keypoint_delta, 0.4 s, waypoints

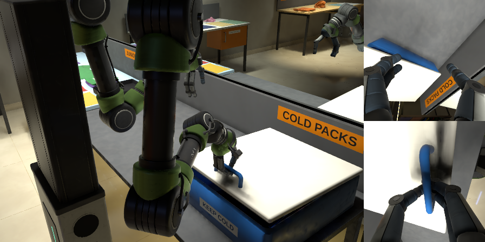R 135 619 929, 19 97 14, -80 24 -55, 0, tips 0 1 141, 12 3 145, -12 3 145. L 48 453 1295, 17 98 12, 44 -18 88, 92, tips 0 55 145, 12 -54 147, -12 -54 146. Base. Camera 1644, -2 42 91, 100 4 0

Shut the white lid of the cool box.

R498501499499501499499501499t500516490i500485492m500486492 L499500501502499503498500495t500500500i500500500m500499500 B500500500
